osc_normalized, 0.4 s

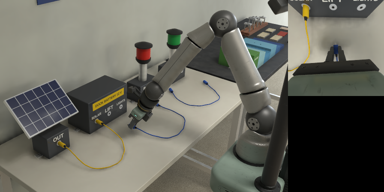R 532 151 36, 45 4 -89, 10 -100 1, 13. Camera -276 1196 900, 51 -71 -48, -80 -60 3

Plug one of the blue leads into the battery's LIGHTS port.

[0.318, -0.280, 0.126, -0.001, -0.003, -0.131, 1.00]
